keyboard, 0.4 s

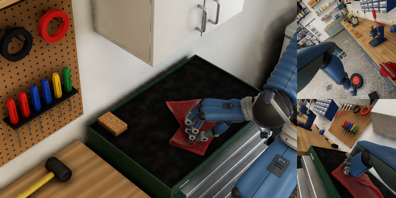R 191 1371 1316, -49 87 4, -87 -50 8, 0, tips 25 60 197, 36 85 201, 6 83 199, -22 80 194. L 243 959 663, 0 100 0, 70 0 72, 154, tips 26 17 196, 37 -167 198, 7 -168 200, -22 -169 194. Camera 1418, 1 67 74, 100 -1 0

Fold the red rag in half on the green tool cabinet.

R> d2 r2 s5 e1
